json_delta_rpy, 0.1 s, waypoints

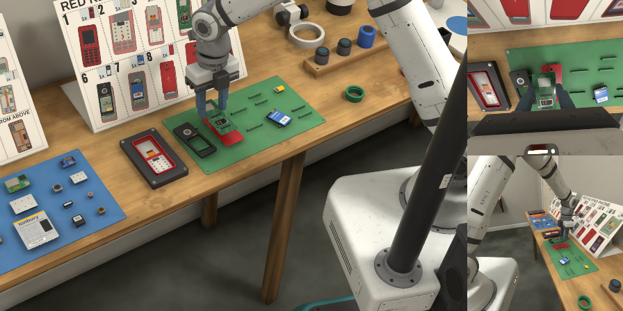R 403 404 866, -9 -2 -100, 35 -94 -2, 44. Camera -704 681 1886, 67 -20 -72, -23 -97 6

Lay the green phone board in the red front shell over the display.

{"arm": {"position": {"x": -20.8, "y": 55.1, "z": -2.3}, "rotation": {"roll": -1.7, "pitch": 1.6, "yaw": 0.0}, "grip": 0.38}}
